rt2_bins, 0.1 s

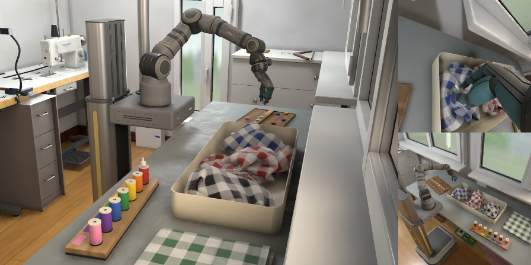R 505 39 181, -16 12 -98, 69 -69 -20, 4, tips 13 28 104, 13 51 105, 6 38 53. Base. Camera 723 -1545 580, -28 91 -32, 95 30 2

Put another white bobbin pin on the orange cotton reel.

0 126 112 128 135 124 125 255 128 128 128 128 128 128 128 128 128 128 128 128
